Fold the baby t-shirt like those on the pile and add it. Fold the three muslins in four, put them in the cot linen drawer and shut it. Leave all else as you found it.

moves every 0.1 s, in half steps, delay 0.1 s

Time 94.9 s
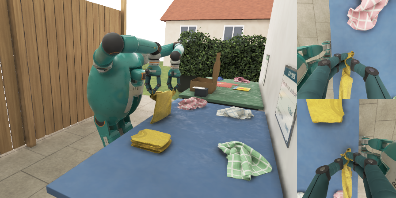C515 R508564531500600501410500544000t500494646i512506647m488506647e461500473 L547576609500600500590500455000t500507646i512496648m488494645e559502680

R529532486499502498500 L525528487
R528532484 L525528487
R530532485 L525526487
R532534484e515512504 L526524489
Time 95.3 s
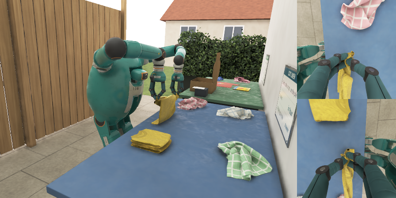C515 R515572528500600500411500545000t500494646i512506647m488506647e464505473 L553582606500600500590500456000t500507646i512496648m488494645e561506677

R532534484e518512504 L525524487
R534532483 L525524487e507512483
R534532483500500500500 L525524487e506508486
R533530481 L527520487
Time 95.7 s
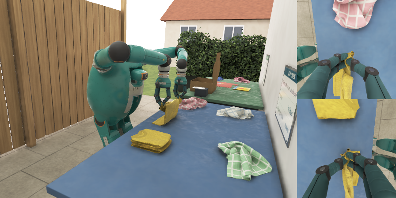C515 R521578525500600500411500545000t500494646i512506647m488506647e467507474 L558586603500600500590500456000t500507646i512496648m488494645e562508675

R531534482 L526524489
R534532483 L526522489
R535532485 L525522487
R532532484 L525522487
